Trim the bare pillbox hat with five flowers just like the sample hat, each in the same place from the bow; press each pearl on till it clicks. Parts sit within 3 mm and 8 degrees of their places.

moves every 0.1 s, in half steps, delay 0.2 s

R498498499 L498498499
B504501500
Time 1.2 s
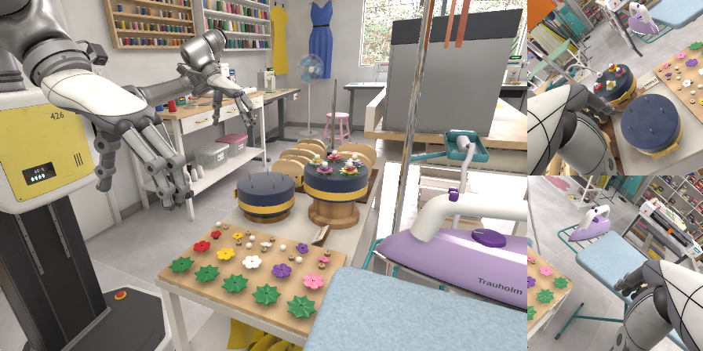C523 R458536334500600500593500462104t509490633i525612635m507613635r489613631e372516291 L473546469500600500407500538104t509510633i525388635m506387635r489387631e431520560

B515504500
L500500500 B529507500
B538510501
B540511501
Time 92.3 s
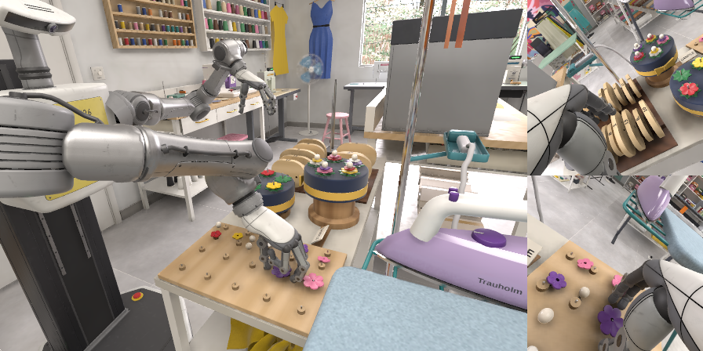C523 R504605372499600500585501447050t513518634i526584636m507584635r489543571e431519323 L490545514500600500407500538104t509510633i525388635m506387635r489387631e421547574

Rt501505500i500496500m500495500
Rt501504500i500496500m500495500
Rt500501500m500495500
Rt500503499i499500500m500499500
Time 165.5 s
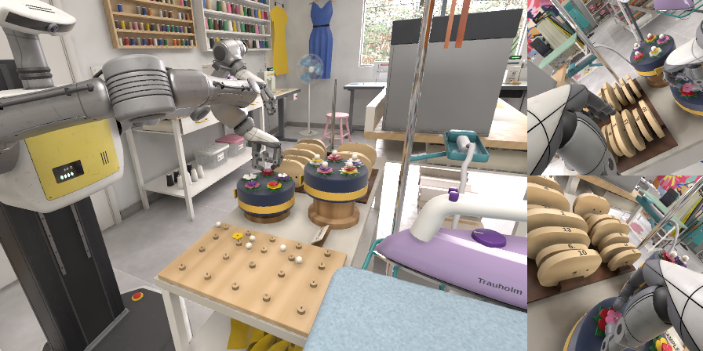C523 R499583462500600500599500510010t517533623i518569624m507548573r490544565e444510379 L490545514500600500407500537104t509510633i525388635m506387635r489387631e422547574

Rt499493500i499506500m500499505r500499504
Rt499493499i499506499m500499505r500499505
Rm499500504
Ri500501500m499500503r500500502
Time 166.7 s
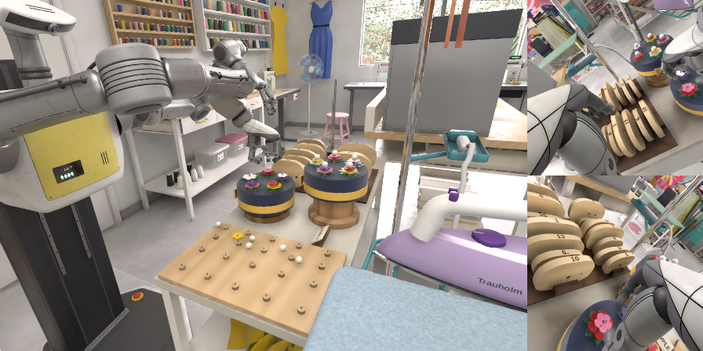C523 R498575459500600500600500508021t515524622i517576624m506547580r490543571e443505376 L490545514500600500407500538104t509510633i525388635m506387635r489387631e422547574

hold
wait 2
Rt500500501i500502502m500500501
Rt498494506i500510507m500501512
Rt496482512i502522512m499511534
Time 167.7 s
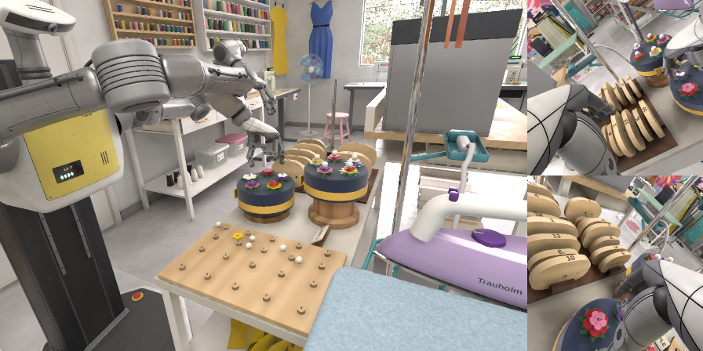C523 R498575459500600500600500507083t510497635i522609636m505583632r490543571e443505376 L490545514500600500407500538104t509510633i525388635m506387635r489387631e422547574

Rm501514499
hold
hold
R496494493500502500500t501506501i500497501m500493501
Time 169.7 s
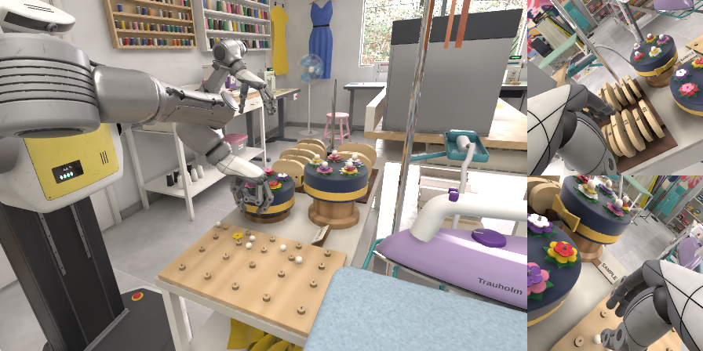C523 R487591406500600500598500483026t515529634i525572636m507570635r490543571e435507334 L490545514500600500407500538104t509510633i525388635m506387635r489387631e421547574

R495538494t500502500m500498500
R497522497t500505499i500497499m500497499r500500498
R498512499t499500500i500499500m501500500r500500501
Ri500501500m500502500
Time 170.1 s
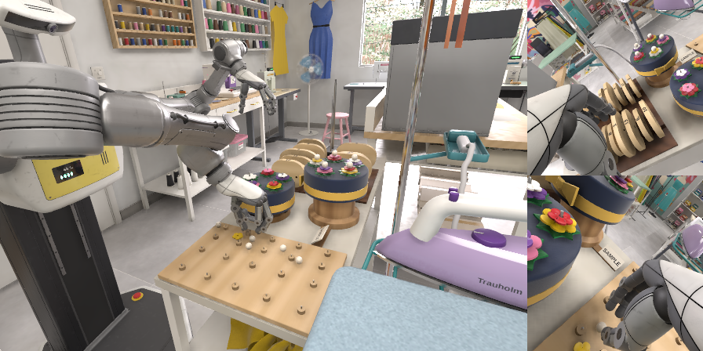C523 R487599404499600500598501481020t516533634i525569635m507568635r489543570e436513333 L490545514500600500407500537104t509510633i525388635m506387635r489387631e421547574

Rm500502501r500500502
hold
hold
R496508499
R494516498
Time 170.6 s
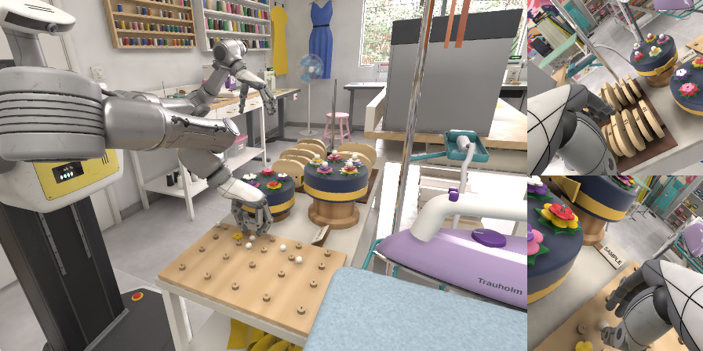C523 R487600404500600500598500481022t515532634i526570635m507570635r489543572e436513334 L490545514500600500407500538104t509510633i525388635m506387635r489387631e421547574

R496522499
R498522499
R498518499
R496510499
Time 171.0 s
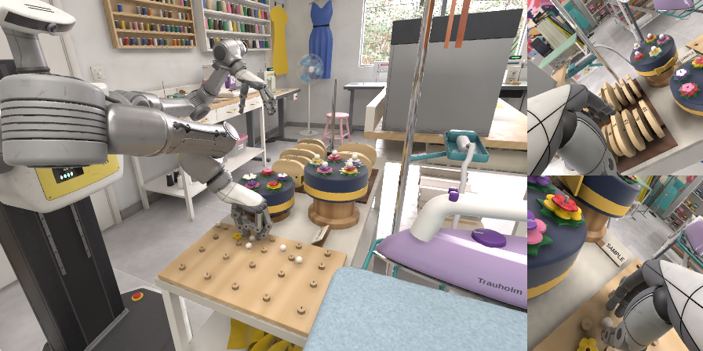C523 R487604405500600500598500481022t515532634i526570635m507570636r489543572e436516334 L490545514500600500407500537104t509510633i525388635m506387635r489387631e421547574

hold
hold
hold
Rt500503500i500497500m500496500
Rt501504500i500496500m500495500
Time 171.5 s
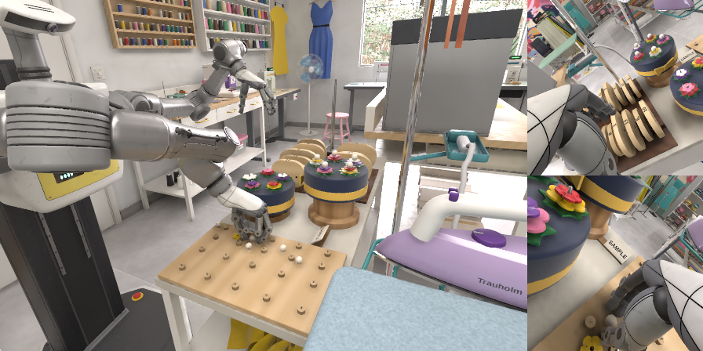C523 R487606404500600500598500481022t515532634i526570635m507570636r489543572e437517334 L490545514500600500407500538104t509510633i525388635m506387635r489387631e421547574

Rt501504500i500496500m500494500
Rt501504500i500496500m500494499
Ri500496500m500494499
Rt500501500i500495500m500495500
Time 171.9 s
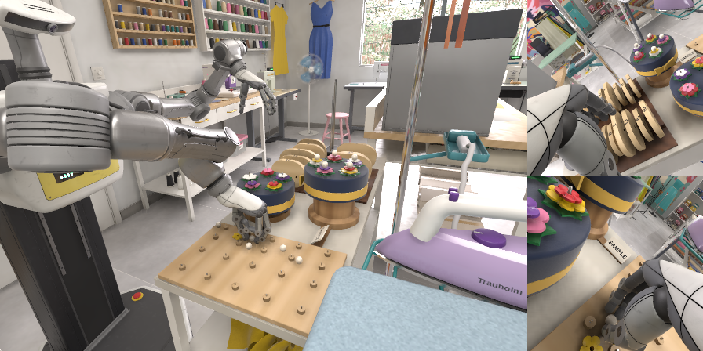C523 R487606404500600500598500481013t516536634i526566635m507564636r489543572e437517334 L490545514500600500407500538104t509510633i525388635m506387635r489387631e421547574

Rt500498500i500495500m500501500
Ri500495500m500501500
Ri500495500
Rt500503499i500499499m500497499
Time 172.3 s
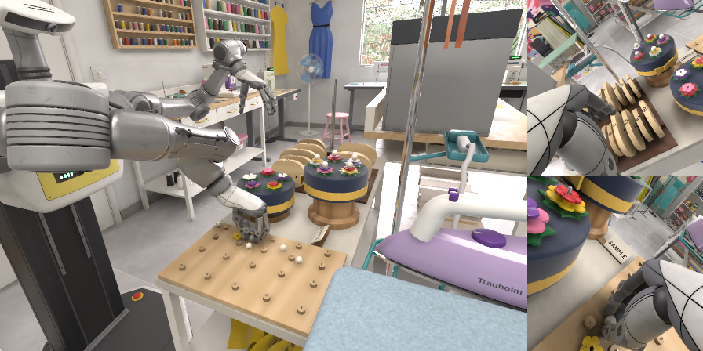C523 R487606404500600500598500481011t516534634i526560636m507563636r489543572e437517334 L490545514500600500407500537104t509510633i525388635m506387635r489387631e421547574

Rt501509498i499498498m500495498r500500498
Rt501508499i499499499r500500497
R498494499i499498499r500500497
R498484499t500507498i499496499r500500497
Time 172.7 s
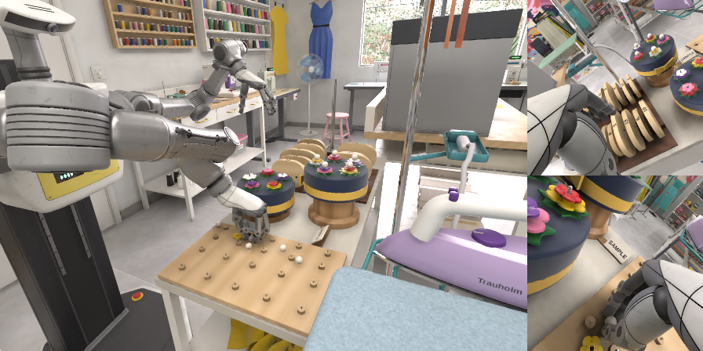C523 R487606404500600500598500481008t516536634i526560635m507561635r489543570e437517334 L490545514500600500407500537104t509510633i525388635m506387635r489387631e421547574

R500466500t501508497m499496498r500500497
R503446503t500508497r500500497
R513430512t500508498r500501497
R530420526t500508498r500501497
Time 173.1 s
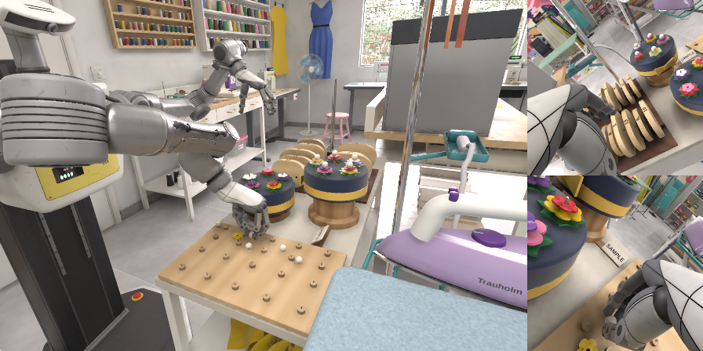C523 R487600405500600500598500481008t516537634i525560635m506561635r489543566e436513334 L490545514500600500407500538104t509510633i525388635m506387635r489387631e421547574

R546420543t500508498r500501497
R558426559t500508498r500501497
R560436572t500508498
R559446584t500508497r500501498
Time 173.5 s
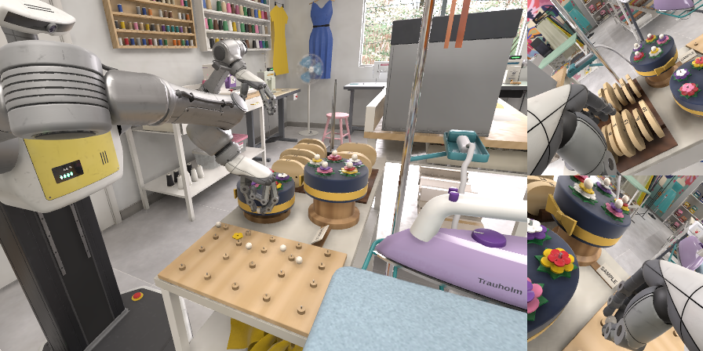C523 R496584413499600500598501481008t516537634i525560635m506561635r489545562e438506342 L490545514500600500407500537104t509510633i525388635m506387635r489387631e421547574

R551458594t500510497i499495498m500495498r500501499
R543466602t500511497i499494498r500501499
R531476601t500511497m500494498
R518486593t500512497
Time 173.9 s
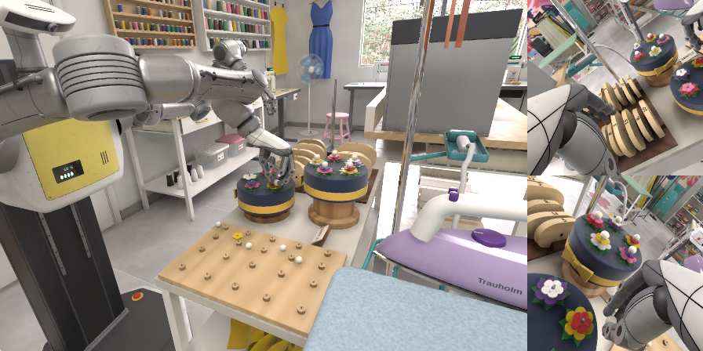C523 R507575432498600500598502481007t516537634i526559635m506561635r489546560e442505361 L490545514500600500407500537104t509510633i525388635m506387635r489387631e421547574

R510496574t500511497
R503504553t500511497m500494497
R500510529t500511496
R497510512t499509497i499495498m500495497
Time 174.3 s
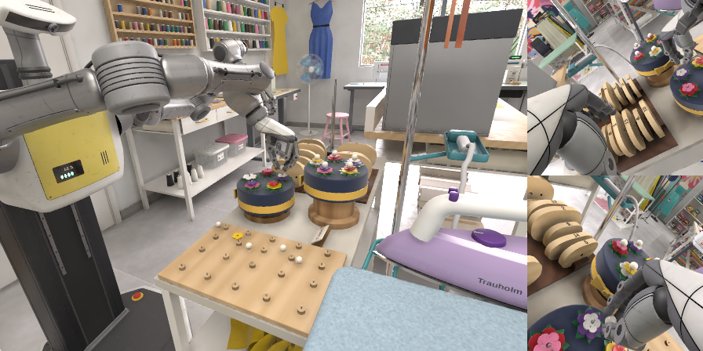C523 R510574448499600500598501481007t516537634i526559635m507561635r489546560e443506377 L490545515500600500407500537104t509510633i525388635m506387635r489387631e422547574

R498506501t499507498i499496499m500496498
Rt499508498
Rt499508498
Rt499508497
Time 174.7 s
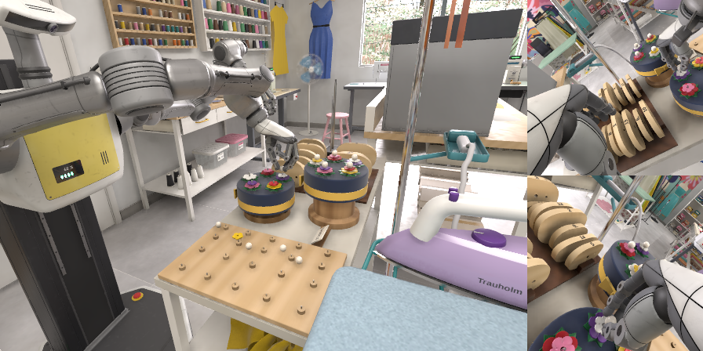C523 R510576450499600500598501481008t516536634i526559636m507561635r489546560e443507379 L490545514500600500407500538104t509510633i525388635m506387635r489387631e422547574

Rt499508497
R499500498t499508497
R501502498t499508498
R501504498t499508498
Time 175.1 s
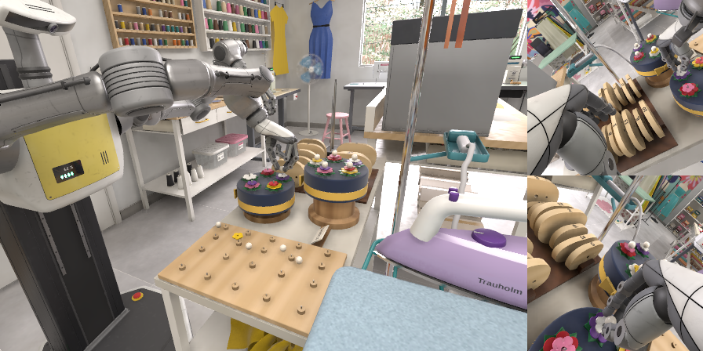C523 R510576450500600500598500481008t516536634i526559636m507561635r489546560e443508379 L490545514500600500407500537104t509510633i525388635m506387635r489387631e422547574

R498506499t499508498
R496506499t499508498
R496506499t499508498
R496506499t499508498
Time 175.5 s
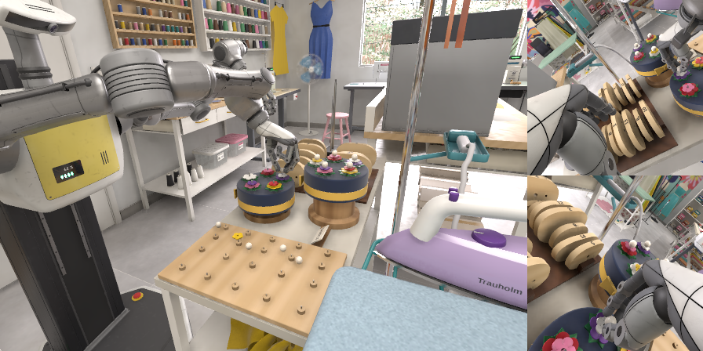C523 R510578450500600500598500481008t516536634i526559636m507561635r489546560e444508379 L490545514500600500407500537104t509510633i525388635m506387635r489387631e422547574

R498506499t499508498
R498504499t499508498
Rt499508498
Rt499509498
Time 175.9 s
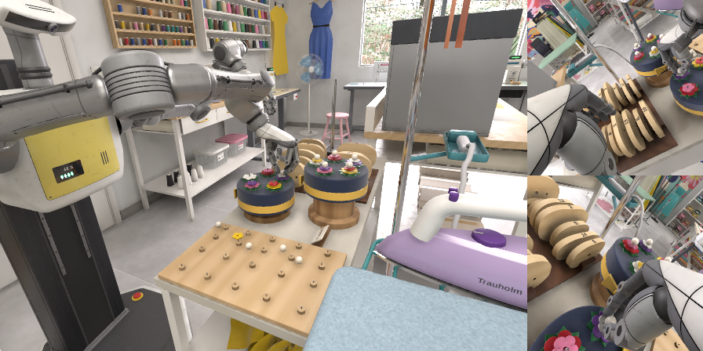C523 R511579450500600500598500481008t516536634i526559636m507561635r489546560e444509379 L490545514500600500407500537104t509510633i525388635m506387635r489387631e422547574

Rt499510497i499496498m499495498
Rt499511497
Rt499506498i499498499m500497499
Rt500499500i500500501m501500500
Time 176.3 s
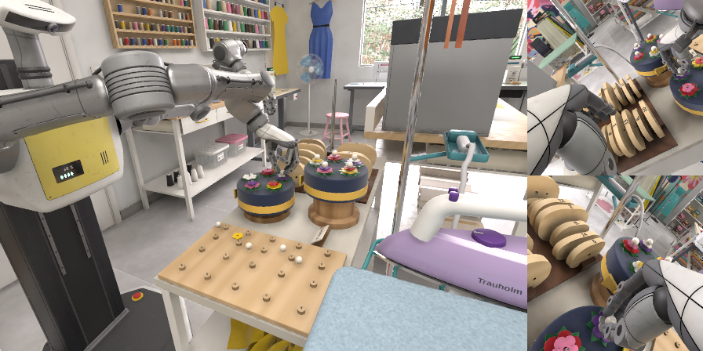C523 R511579450500600500598500481007t516537634i526559635m507561635r489546560e444509379 L490545514500600500407500538104t509510633i525388635m506387635r489387631e422547574

Rm501501500
Rt500499500i500501500m500501500
Rt500499500m500501500
Rt500499500i500502499m500502500
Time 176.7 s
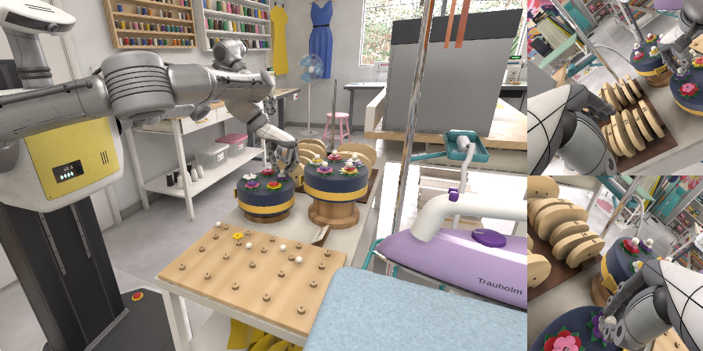C523 R511579450500600500598500481010t516535634i526560636m508562635r489546560e444509379 L490545514500600500407500537104t509510633i525388635m506387635r489387631e422547574

Rt499495500i500506500m500506500r500500501
Ri500510500m500508500r500498505
Rt500497500i500507500m499505500r500497507
Rt500501500i500503500r500497507
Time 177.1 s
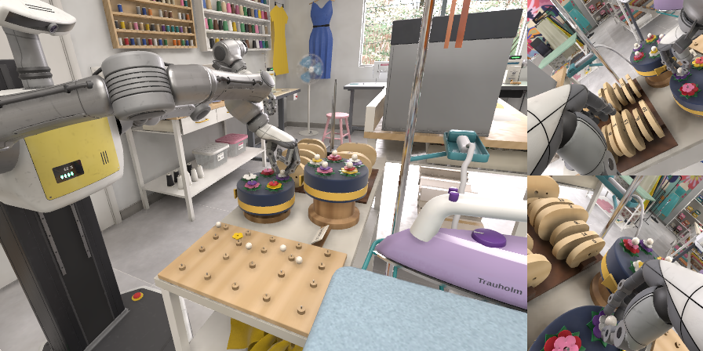C523 R511579450500600500598500481020t515531634i526566636m507567635r489546562e444509379 L490545514500600500407500537104t509510633i525388635m506387635r489387631e422547574

R494490498t500502500m500499500r500499506
R491478495t500502500
R481472492
R472476490t500501500r500500501
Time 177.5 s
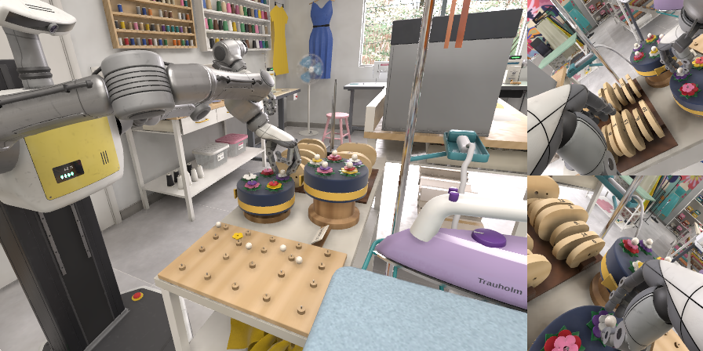C523 R510577450500600500598500481021t515532634i526569635m507569635r489543570e444508378 L490545514500600500407500538104t509510633i525388635m506387635r489387631e422547574

R471486492
R483498495
R494506498
R498510499
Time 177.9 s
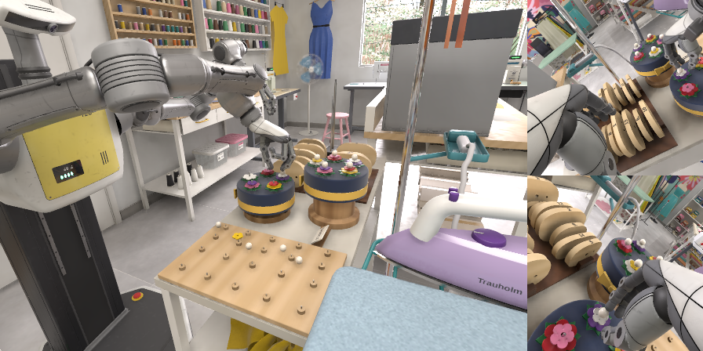C523 R506575448500600500598500481020t516532634i526569635m507568635r489543571e443505375 L490545514500600500407500538104t509510633i525388635m506387635r489387631e422547574

R498510499
R496512499
R496514499
hold
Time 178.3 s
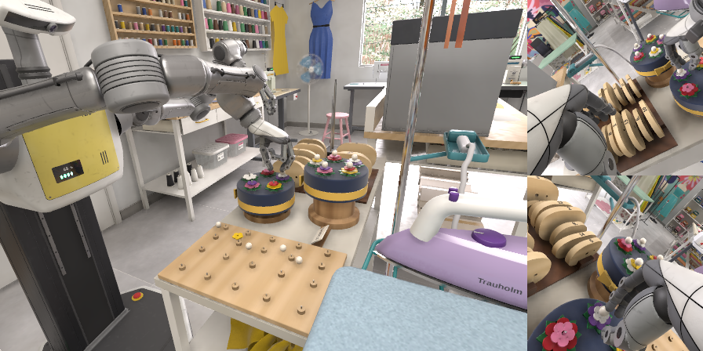C523 R506575448501600500598500481020t516533634i525568635m507568635r489543571e443505375 L490545514500600500407500538104t509510633i525388635m506387635r489387631e422547574

R496508499
R496496499
R496492501
R496492499i500501501
hold
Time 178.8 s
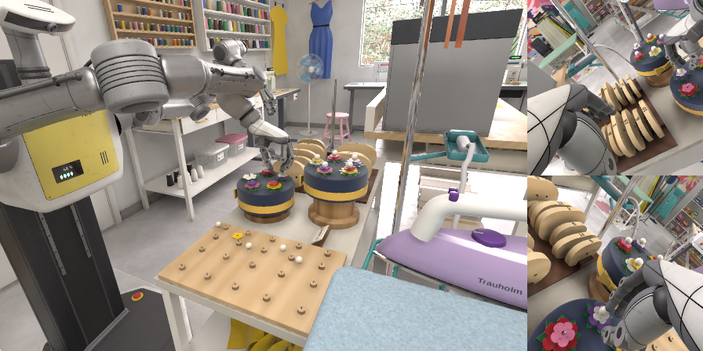C523 R506575448500600500598500481020t516533634i526569635m507568635r489543571e443505375 L490545514500600500407500538104t509510633i525388635m506387635r489387631e422547574

hold
Ri500499499
R498494499
R498486499
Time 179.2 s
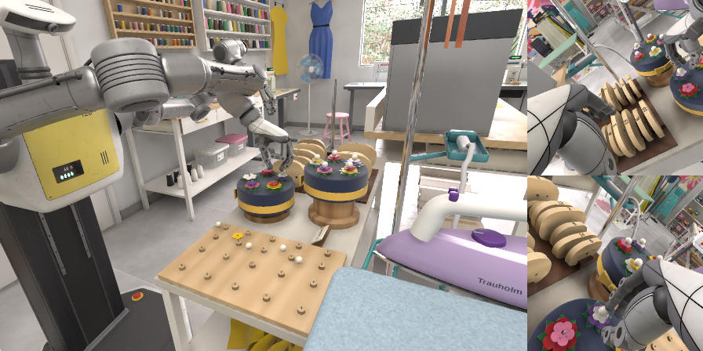C523 R506574448500600500598500481020t516532634i526569636m507568635r489543571e443505375 L490545514500600500407500537104t509510633i525388635m506387635r489387631e422547574

R492482493500502500500
R483484480500504500500
R476492470500506500500
R473504465500506500500
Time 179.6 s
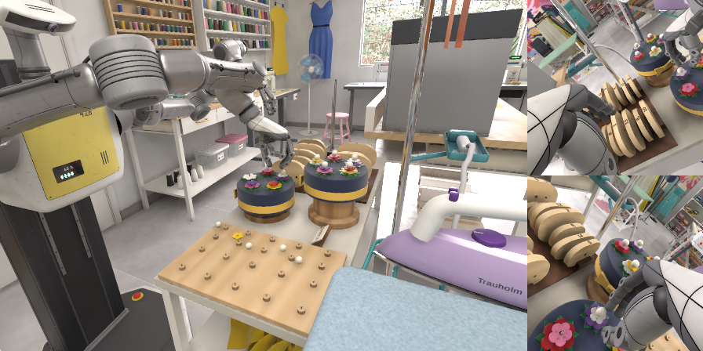C523 R504572447500600500598500479020t516532634i526568635m507568635r489543571e442503374 L490545515500600500407500538104t509510633i525388635m506387635r489387631e422547574

R476512468500506500500
R485518481
R492514493
hold
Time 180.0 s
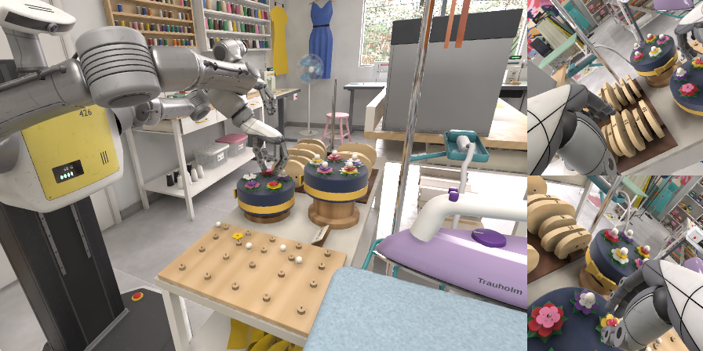C523 R501574441500600500597500476020t516532634i526568635m507568635r489543571e442502368 L490545514500600500407500538104t509510633i525388635m506387635r489387631e422547574

hold
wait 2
Rt499496501i500507502m499497498
Rt497483502i498521503m498484485
Rt495470501i496533501m499480466
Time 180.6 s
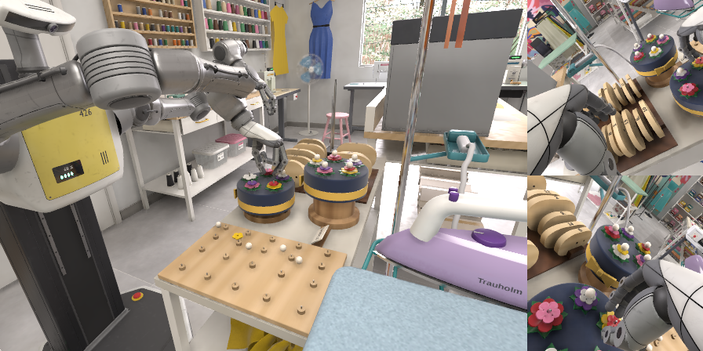C523 R500575441500600500597500476020t516532634i526568635m507568635r489543571e442502368 L490545514500600500407500537104t509510633i525388635m506387635r489387631e422547574

Rt494466499i493534498m501484455
Rt496473496i494523496m501495463
Rt498485497i495511497m501500481
Rm500500493
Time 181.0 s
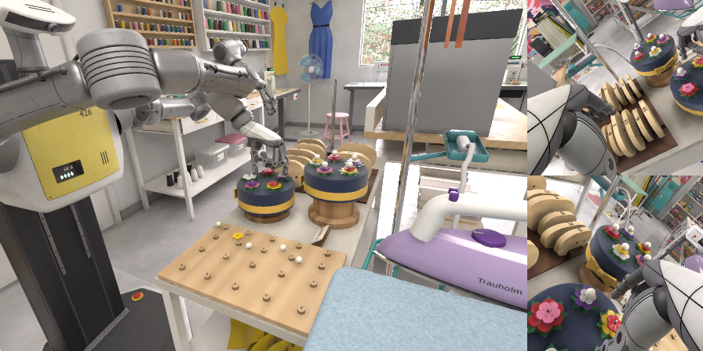C523 R500575441500600500597500476060t510500635i520606636m506547593r489543571e442502368 L490545514500600500407500538104t509510633i525388635m506387635r489387631e422547574

Rm500500498
hold
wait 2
R492496491500502500500t501505501i500493501
R486494483500504500500t501508501i499490501
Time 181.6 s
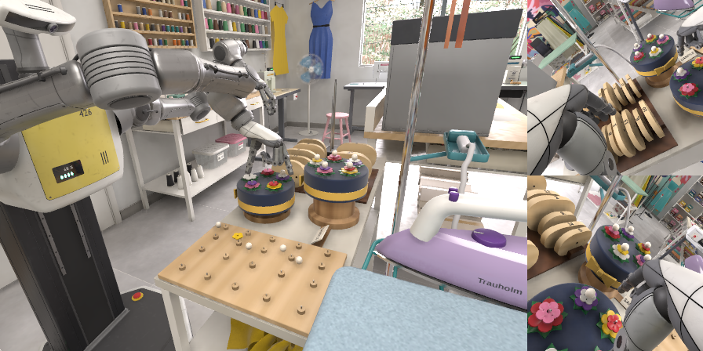C523 R500575441500600500597500476074t509490633i517612634m507547580r489543571e442502368 L490545514500600500407500538104t509510633i525388635m506387635r489387631e422547574

R477498470500506500500t502510501i500488501
R469506457500506500500t502510500i500490500e496502463
R458520446500508500500t502510499i500490497
R452530436500508500500t502510496i500489493
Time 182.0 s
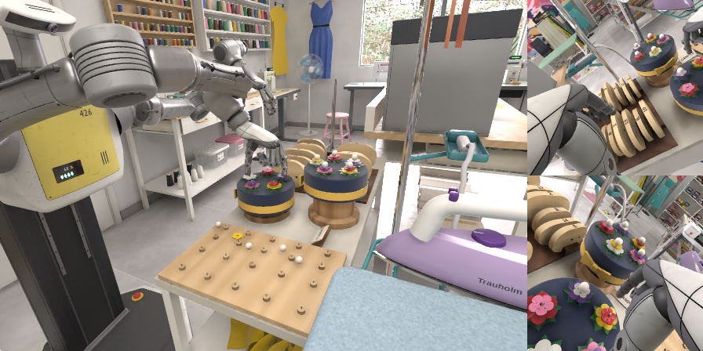C523 R496575435500600500596500473056t510501634i517599635m507547580r489543571e441501363 L490545515500600500407500538104t509510633i525388635m506387635r489387631e422547574

R448540430500510500500t502510493i499490491
R446546430499510502500t502510490i500490491
R447554432499508502500t502510492i500491495
R450560435498508501500t502510495i501496498
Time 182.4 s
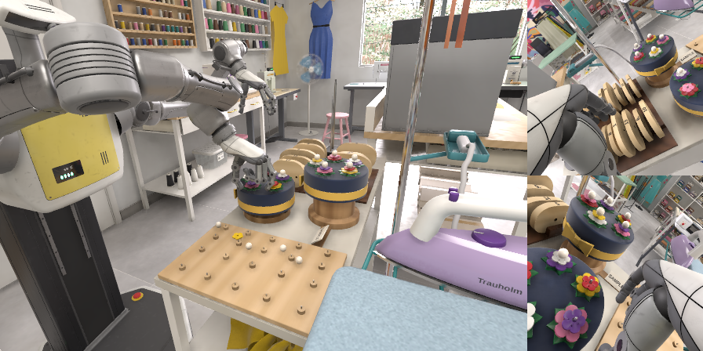C523 R487583422501600501594500466035t513515627i516584626m507547580r489543571e440502351 L490545514500600500407500538104t509510633i525388635m506387635r489387631e422547574

R460560446498508501500i500497499
R468556461499508502500t499497503i500498499
R480546477t499497504i501495499m500500498r500501499
R489534488t499496499i500498500m500500499r500500501
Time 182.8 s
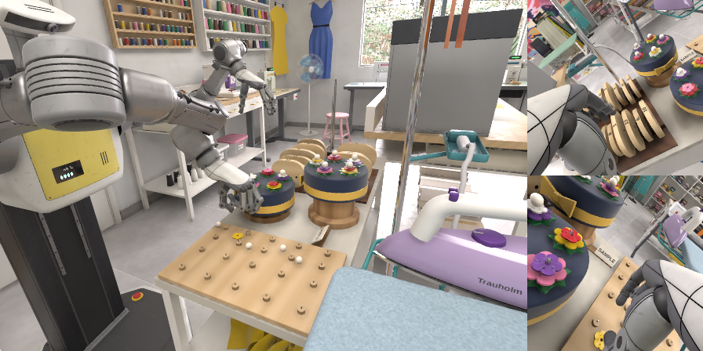C523 R479595411500600500592500461024t515523623i517578623m507547580r489543571e439507344 L490545514500600500407500538104t509510633i525388635m506387635r489387631e422547574

R495522494t501502497m500500501r500500501
R497512497i500501501m500500501
R498504499t501503499
Ri500499500
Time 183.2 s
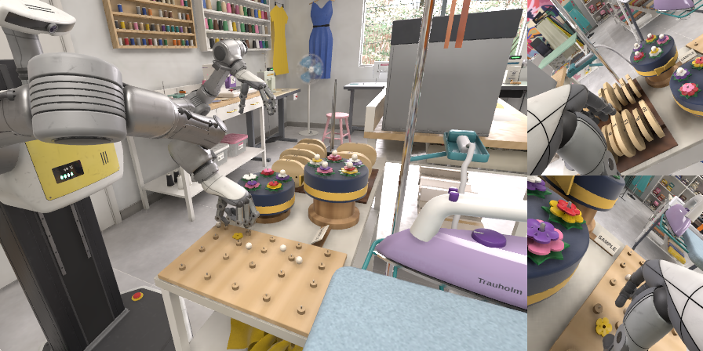C523 R478601409500600500592500461025t515521622i517576623m507547580r489543572e439511343 L490545514500600500407500537104t509510633i525388635m506387635r489387631e421547574

Rt500505499i500495498m500500498r500500498
Rt501502500i499500500m500499500r501500500
Ri500501500m500500501r501500500
R498502499500502500500m500500501r500500501
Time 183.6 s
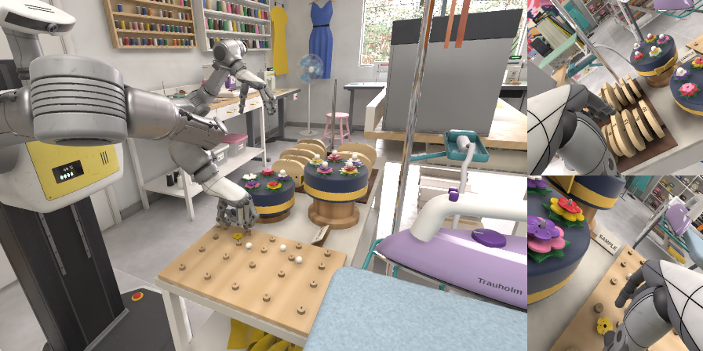C523 R478601409499600500592500461020t515525622i517575623m507547580r490543571e439511343 L490545514500600500407500538104t509510633i525388635m506387635r489387631e421547574

R496508499i500501500
R496522501500502500500
R496532501
R496526499500502500500
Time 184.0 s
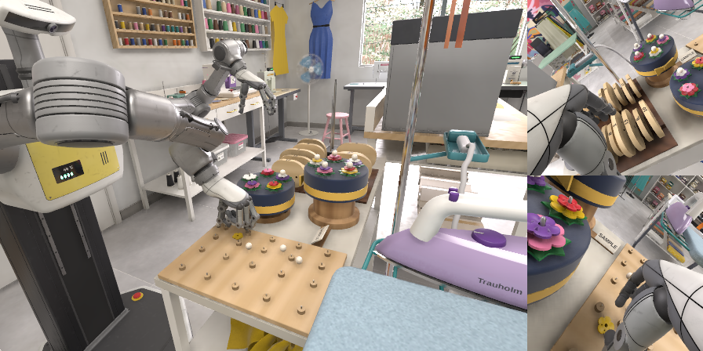C523 R477604410499600500592501460021t515524622i517576623m507547580r489543571e440512344 L490545514500600500407500537104t509510633i525388635m506387635r489387631e422547574

R497512497
R496504499
R498506501
R498506499
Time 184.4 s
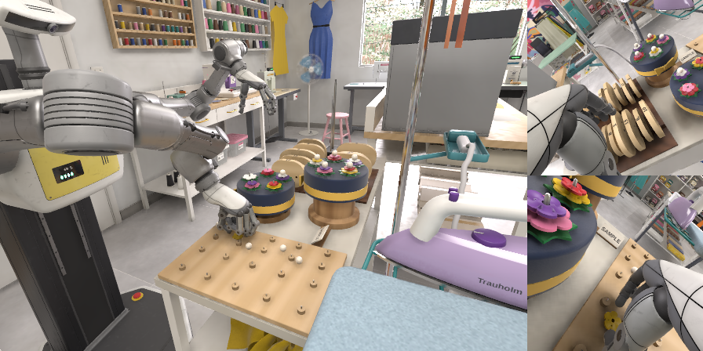C523 R477607409499600500591501459021t515524622i517576623m507547580r489543571e440515345 L490545514500600500407500538104t509510633i525388635m506387635r489387631e422547574

R498506499
hold
hold
hold
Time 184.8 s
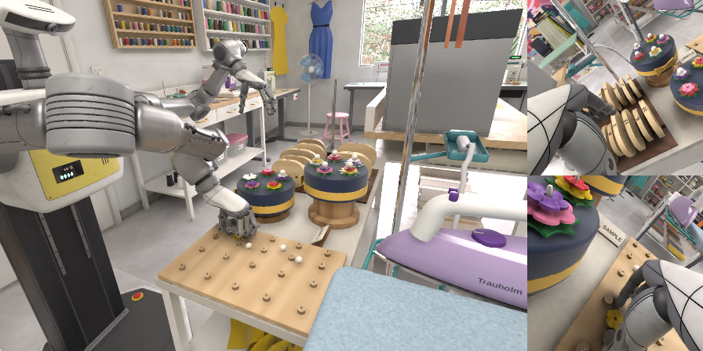C523 R477609410499600500591501459021t515524622i517576623m507547580r489543571e440516345 L490545514500600500407500537104t509510633i525388635m506387635r489387631e422547574

Rt500503500i500497500
Rt501505500i501496500
Ri501496500
Rt501505500i501496500
Rt501504500i500496500
Rt501504500i500496500
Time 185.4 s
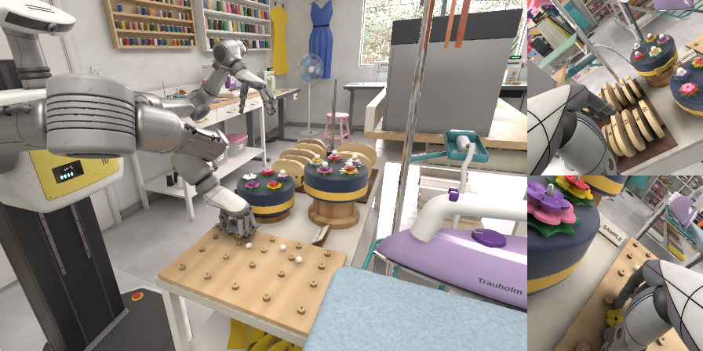C523 R477609410499600500591501459015t516529622i518573623m507547580r489543571e440516345 L490545514500600500407500538104t509510633i525388635m506387635r489387631e422547574

Rt500501500i500496500
Rt500502499i500498499r500500499
Rt500504499i500496498m500500497r500500497
Rt500505499
R498498499t500505499i501496499m500500496r500500497
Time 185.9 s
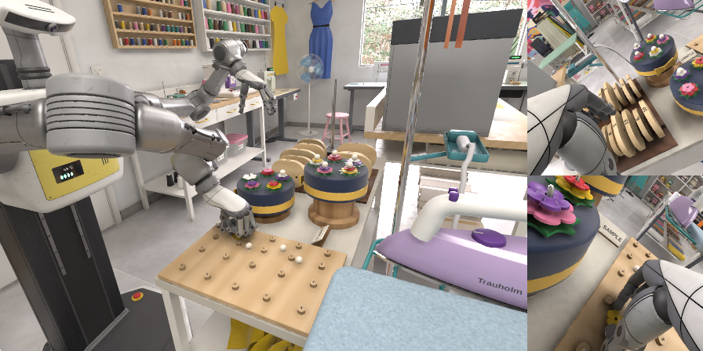C523 R477609410499600500591501459011t517531622i518570623m507547579r489543570e440516345 L490545514500600500407500537104t509510633i525388635m506387635r489387631e422547574

R498494499t500505499m500500497r500500497
R499488498t500504499m500500497r500500497
R499484498t500504499i500495498m500500497r500500497
R496484499
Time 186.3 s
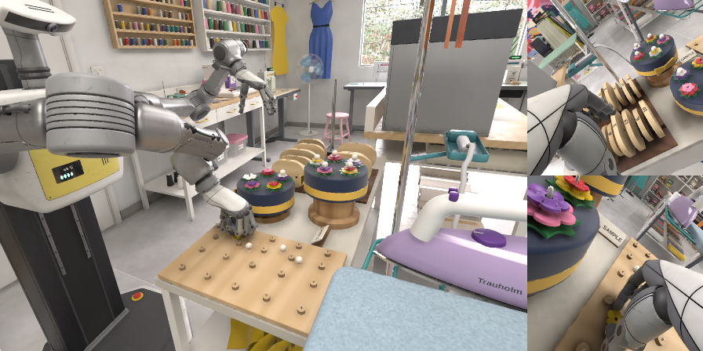C523 R477608409499600500591501459010t517532622i518570623m507547575r489543566e440515345 L490545514500600500407500538104t509510633i525388635m506387635r489387631e422547574

Ri500496499m500500497r500501498
Rt500503500i500498500m500501498
Rm500501500r500501500
hold
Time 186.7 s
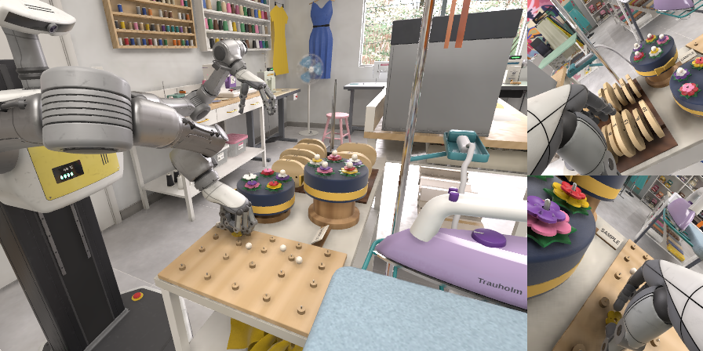C523 R477606410499600500591501459009t517533622i518569624m507547571r489544564e440514344 L490545514500600500407500538104t509510633i525388635m506387635r489387631e422547574

R498494499t500503499i501496499m500500502r500500501
R498484499
R499470504501496498500
R500458508501494498500
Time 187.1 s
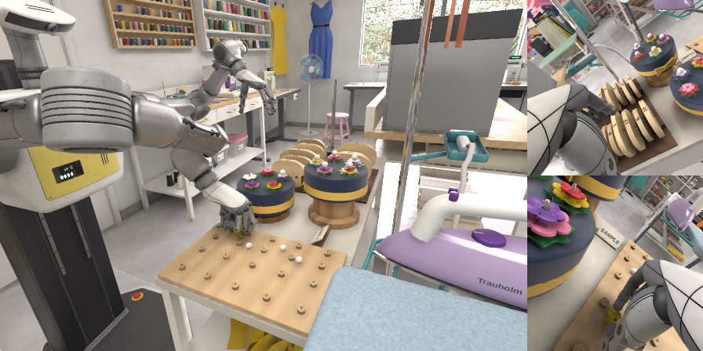C523 R477605410499600500591501459009t517533622i518569624m507548573r489544564e440513344 L490545514500600500407500538104t509510633i525388635m506387635r489387631e422547574

R503446520500490500500
R504436535500488500500
R508434550500484500500
R509438561500482500500
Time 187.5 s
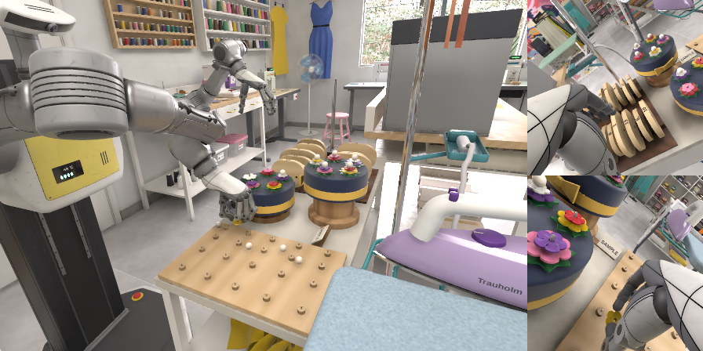C523 R478595414500600500594500465009t517533622i518569624m507548573r489544565e439507345 L490545514500600500407500538104t509510633i525388635m506387635r489387631e422547574

R510444565500482500500
R509450567500482500500
R510454572500482500500
R511460574502482501500
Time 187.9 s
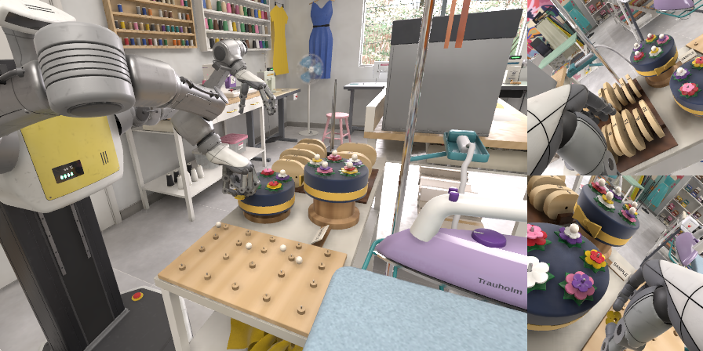C523 R480583427500600499597500477009t517533622i518569624m507548573r489544565e440501353 L490545514500600500407500537104t509510633i525388635m506387635r489387631e422547574

R513464577502480499500
R512470579502478499500
R511478574501478498500
R510490565501480498500t500504499i500496498
